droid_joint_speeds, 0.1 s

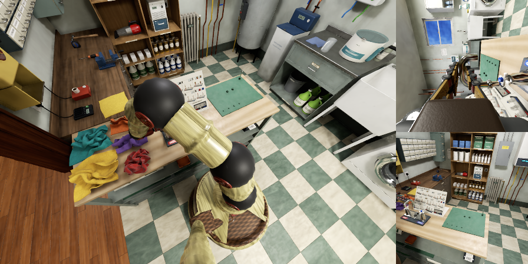R joints -37 21 29 100 -59 104 -116, 470 43 289, 7 -100 -4, -1 4 -100, 19. Torso joints 245. Base. Camera 39 173 860, 46 -19 -86, -38 -93 1

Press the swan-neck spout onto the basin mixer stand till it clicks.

[0.01, 0.00, 0.00, 0.00, -0.01, -0.01, 0.00, 1.00, 0.000, -0.008, 0.096, 0.00]
